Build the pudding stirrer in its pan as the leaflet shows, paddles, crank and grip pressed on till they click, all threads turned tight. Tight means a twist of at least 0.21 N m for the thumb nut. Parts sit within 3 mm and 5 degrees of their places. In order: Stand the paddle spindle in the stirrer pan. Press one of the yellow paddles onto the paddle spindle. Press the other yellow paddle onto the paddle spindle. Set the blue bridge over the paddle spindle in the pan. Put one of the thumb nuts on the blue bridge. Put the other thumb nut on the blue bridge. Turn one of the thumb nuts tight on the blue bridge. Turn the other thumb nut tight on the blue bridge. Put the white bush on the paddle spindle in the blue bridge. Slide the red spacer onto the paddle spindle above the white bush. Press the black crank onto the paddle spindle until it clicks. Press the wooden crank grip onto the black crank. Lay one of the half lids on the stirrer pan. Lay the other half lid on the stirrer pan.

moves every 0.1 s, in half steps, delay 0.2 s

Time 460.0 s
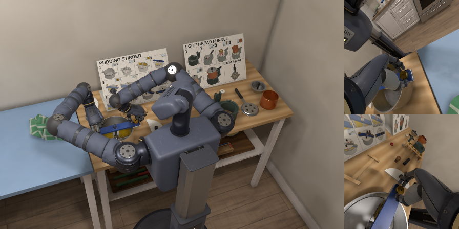C546 R475848571500600500589500546031t515524624i524570625m506570625r490541561l478540556e521766574 L422848549500600500445501584032t515477624i523429626m506430625r490459565l479461559e399783499

R500500497499450498500r500500502l500500501e518520524 L500500500500450500500e489498471
R499500496500410500500l500500501e536542548 L500500500501410502500
R500500497501394502500e553554561 L502500499501392502500
R500500497501392502500e558544554 L502498499500390500500
R500500500501392502500 L500498500502390499500
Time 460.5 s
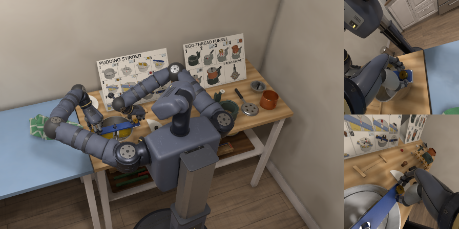C546 R474849571500600500558500581032t515523624i524570625m506571625r490540566l479539560e528773583 L422849550499600500413500550032t515477624i523429626m506430625r490460566l478461560e395784488

R500500500500392500500e573496541 L500498500502390499500e488504397
R502500499500392500500 L500498497502390499500
R502500499500394500500 L502498499503392500500
R501500502500406500500e585490527 L500498500501404502500e506498424
R501500502498418501500 L500498500500416500500
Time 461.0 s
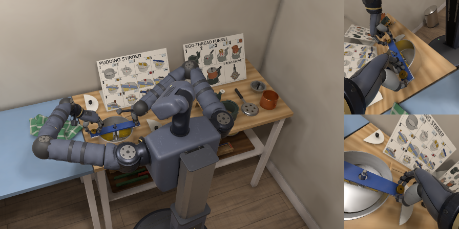C546 R474849571501600500459500591032t515523624i524570625m506571625r490541566l479539560e549774594 L422849549500600499413499450032t515477624i523429626m506430625r490460566l478461560e393785462

R501498502498434501500t500504500i499496500m500495500e562496514 L501500502502434499500t500495500i500507500m500505500
R501500502498466501500 L501500502502466499500
Rt500504500i500496500m500495500 L500498500502490499500t500495500i500507499m500505500
R498502501498500501500t500503500i500496500m500495500 Lt500498500i500507499m500506500
R498500501t500503500i500495500m500495500 L500500500t500496499i500504499m500502499
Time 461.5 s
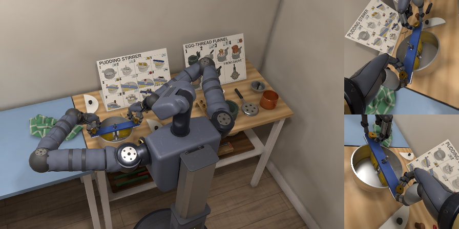C546 R475848571500600500416500554025t515526624i523567625m506567625r490541566l479539560e561773597 L422848549500600499455500411024t515473625i523435626m506434626r490460566l478461560e394785453

Rt500499500i500495500m500501500 Lt501482494i499510497m500508496r500500498l501500498
Rt501504499i500498499m500498499 Lt503469488i498515494m499513493r500500497
Rt502518495i499493497m499491496r500500498l500500498 Lt504464484i497518493m499516492l501500497
Rt503527491i498489496m499487495r500500497l501500497 Lt504466485r500500497
Lt504466485i496519493m500516493r500500497l501500498
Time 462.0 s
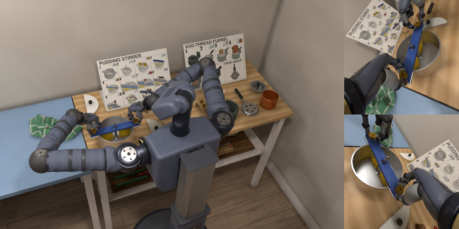C546 R474848571500600500416500554022t515527624i524564625m506564625r490541566l479539560e561774597 L422849549501600500455500411019t515471624i524437625m506436625r490460564l479461558e394785453

R500500500500504500500i498488496m500488495r500500497l501501497 L500498500500504500500l500500498
R500500500500518500500r500500497 L500498500500516500500r500500497l500500498
R500500500500528500500l500500498 L501498502500526500500
R500500500500532500500r500500497l500500498 L502498499500530500500t503466485r500499497l500499498
R500500500500534500500e466496491 L502498499500530500500
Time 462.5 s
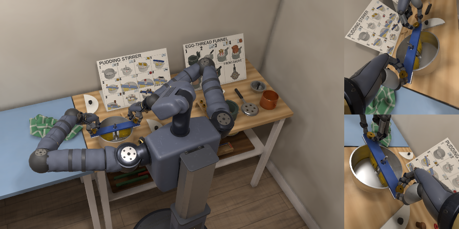C546 R475849571500600500421500562019t514529624i524563625m506563625r490540561l479540555e559774597 L422849550500600500448500415019t517470624i523437626m507437625r490460560l479461554e394785454

R500500500500532500500t504527490i498488496m499487495r500501497l500501498 L502498499500530500500
R500500500502532499500t505531488i497486495m499485494r500501497l500501498 L502498499500530500500t501466484r500499498l500499498
R502500499502534499500t506534486i497485495m499484493l500501498 L502498499500530500500
R501500502500532500500t507534485i497484494m500483492r499501498l500501498 L502498499500530500500
R503500500500532500500 L502498499500530500500t499466485r499498499l500499499
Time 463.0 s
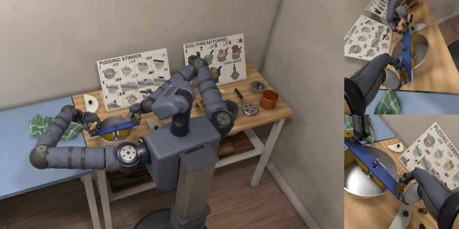C546 R474849571500600500444500583019t513529624i524562625m506563625r490541557l479541552e550774595 L422849550500600500426500433019t518470624i523436626m507437625r490459557l478459552e393785459

R503500500500532500500r499501499 L503498498500530500500e499492523
R500500500500532500500e472498489 L502498499500530500500
R502500499500528500500 L502498499498524501500
L502498499498514501500t497466485m499514493
Rt510534485m497482491r500501500
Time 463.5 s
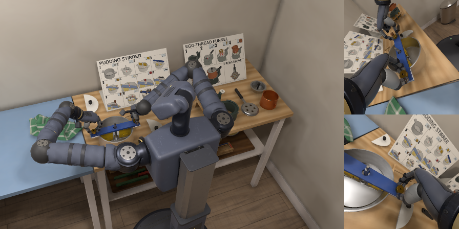C546 R474848571500600500471500596018t512529624i525561625m508564625r490542556l478542551e543775592 L422849550501600500410501455019t520470624i523436626m507437625r490457556l478458551e393784466

R502500499500502500500 Lt495466485i498521492m499514494
hold
L502498499
R501500502500504500500 L502498499500504500500
R501500502500512500500t511534485i496484494m501482492 L502498499500512500500
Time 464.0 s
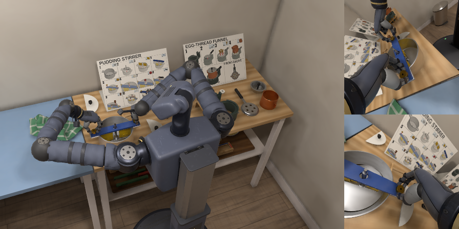C546 R474849571500600500475500597018t512530624i525562625m504563625r490543556l478542551e542775592 L422849550500600499409500459018t519470624i525436626m505438625r490457556l478458551e393784466

R501498502500520500500 L502498499501520502500t495467485i496520492
R501500502500522500500 L501498502501524502500
R503500500500518500500 L501498502500520500500
R501500502500510500500 Lt495467485i496516494m501516492
R501500502 L503498500500504500500
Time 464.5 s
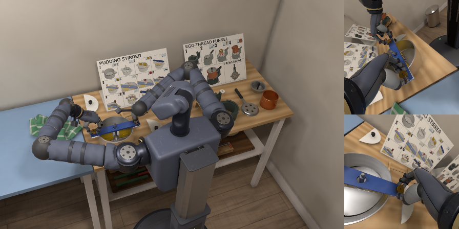C546 R474849571500600500488500599018t513530624i524562625m505563625r490543556l478542551e539776591 L422849549500600500404500472017t517470624i525440625m505436625r490457556l478458551e393784470

hold
hold
hold
R501500502500512500500 L501498502500508500500
R501500502500520500500t512535484i497483493m500483492 L501498502500514500500
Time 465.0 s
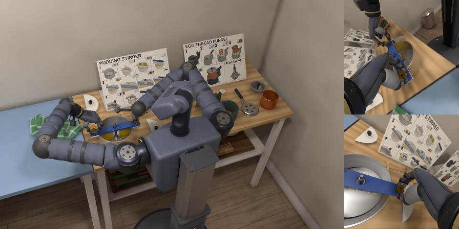C546 R474849571500600500490500600018t512529624i524562625m505563625r490543556l478542551e539776591 L422849549500600500403500474017t517470624i524440625m507435625r490457556l478458551e393784470

R501500502500522500500 L501498502498516501500
R501500502500522500500 L503498500498516501500
R501500502500514500500 L503498500500512500500
R501500502500506500500
Lt495467485i498514494
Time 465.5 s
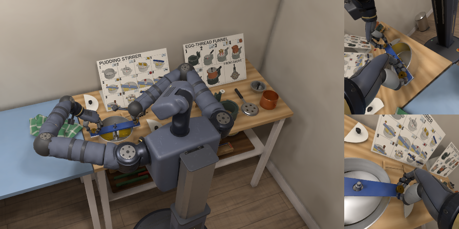C546 R474849571500600500507500600018t512529624i524562625m504563625r490543556l478542551e536778589 L422849549500600500401500486017t517470624i524440625m507435625r490457556l478458551e393784473

hold
hold
R501500502500508500500 L503498500500510500500
R501500502500514500500 L501498502500520500500t494467485i497512496m499518492
R500500500500518500500e487498492 L502498503500524500500t499468485i499503499m498519491
R500500500500516500500 L504498502500522500500i500496502m497520490
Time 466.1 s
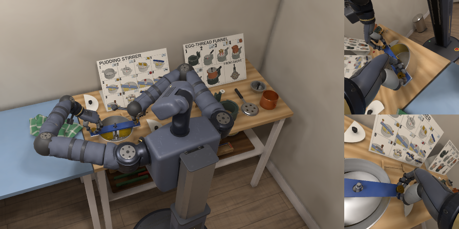C546 R475849571500600500512500599018t512530624i524562625m504563625r490543556l478542551e535778589 L422849549500600500400500493010t512468623i522451620m508435625r490457556l478458551e393785475

R497498500500510500500t514535484i496483493 Lt508476489i499506498m498512495
L500502500498504501500t508484493i498509497
Lt504513507i501494503m501497503r500503510l501503509
L500500500500500500500t503509507i502496504m500500503
R501500502 Li502497503m500501502
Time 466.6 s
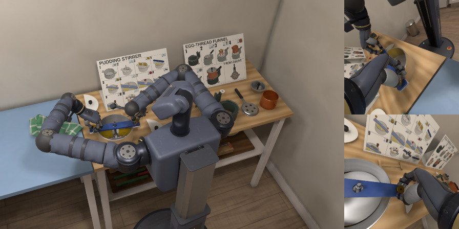C546 R474848571500600500519500598018t512529624i523562625m504563625r490543556l478542551e533778588 L422849549500600500400500503000t512452619i522450622m507443623r490458557l478459552e393784478

Lt502500502i501502501m500503501r500500503
Lt500497500i500503500m500505500
Lm500505500
R500500500500500500500t511526491i498488496m501488495 L500500500500502500500t501490497i498505498m499504498r500500499l500500499
R500500500500498500500t503508498i499496499m500496499 Lt503476490i496512495m499510494r500500497l500500498
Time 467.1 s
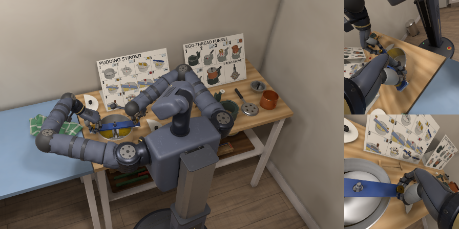C546 R475849571500600500519500598018t513529624i523562625m504563625r490543556l478542551e534778588 L422848549500600500400500503000t515458625i524448626m507447626r490460566l479461560e393784478

Rt500499500i500501500m500501500 Lt503475488i496513494m499510493l501500497
Rt500499500i500501500m499501500 Lt502485494i498508497m500506497r500500497l501499497
R500500500500500500500 Lt501491496i499506498m499503499
Rt501500500i500501500m500501500 Lt501499498i501499499m499497500r500499500l501500500
Rt502496500i500505500m501505500r500499502l500499501 Lt501513500i502488501m500488501r500500502l500500502
Rt503496500i500507500m501506500l500498504 Lt500521501i502486500m500483501r500499503l500501503
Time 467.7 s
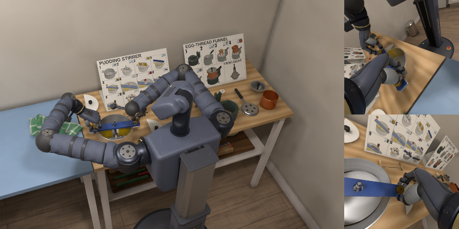C546 R474848571500600500517500598023t512526624i523564625m504565625r490543556l478542551e534778588 L422849549500600500400500504000t515455623i523449626m506448625r490460562l479460556e393785478

Rt503497500m502504500r500498506l501497504 Lt500520501i500484500m500485501r500500502l500500502
Rt502500500i500501500m501501500r500499504l501499505 Lr500500502l500500502
Rm501499500 Lt500504500l500500501
Rt500501500r500500502l500500503
R500496500r500500502 L500496500m501501500
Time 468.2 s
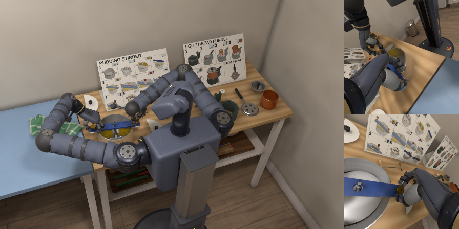C546 R474848571500600500517500598032t515523624i523570625m506570625r490541561l479539556e534778588 L422848549500600500400500504030t515476624i524431625m506430625r490460565l479461559e393784478

R500486500r500500502l500500502 L500486500
R502476499r500500502 L500476500i500501500
R502474499r500500502l501500501 L502472499
R500476500 L502476499
R500486500 L500486500
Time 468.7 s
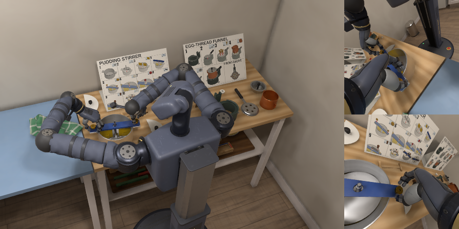C546 R475845571500600500517500598030t515524624i523569625m506569625r490541564l478539559e535776588 L422845549500600500400500504031t515476624i524431625m507431625r490460566l479461560e393783477

Rr500499501
hold
hold
R501502502500486500500t500498500i500503500m500503500 L497504510500486500500t500502500i500497500m500497500
R503504500500468500500 L494506522500468500500
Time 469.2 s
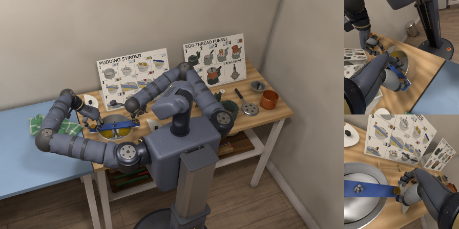C546 R474843571500600500517500598030t515524624i523569625m506569625r490540566l479539559e535775588 L422842549500600500400500504030t515476624i524431625m507431625r490460566l479461560e393783477

R503508500498450501500 L491510532500450500500e499498488
R503514500498436501500e547492520 L492514536501436502500e497496480
R503518500500432500500e551494522 L495518526501432502500e497502465
R502520499501434502500e553502521 L497520512500434500500e495502459
R502516499501448502500 L500516503502448499500
